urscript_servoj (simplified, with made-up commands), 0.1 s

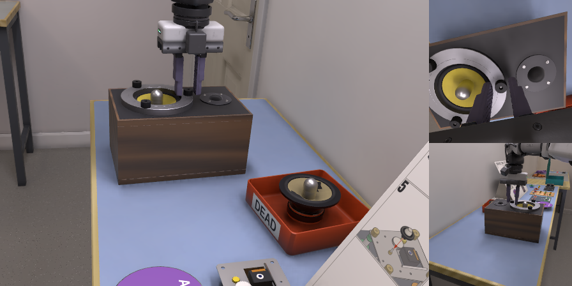R joints -50 109 82 110 70 91 40, 686 -65 153, 1 0 -100, 98 -21 1, 26. Torso joints 596. Base. Camera 303 -763 433, 49 75 -44, 86 -51 8
servoj([-0.8697, 1.9043, 1.4264, 1.9222, 1.2209, 1.5828, 0.7050])
rq_move(196)
set_torso([0.596])
set_base([0.000, 0.000, 0.0000])

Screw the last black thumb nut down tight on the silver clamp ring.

servoj([-0.8710, 1.9097, 1.4316, 1.9205, 1.2125, 1.5762, 0.2297])
set_base([0.000, 0.000, -0.0001])
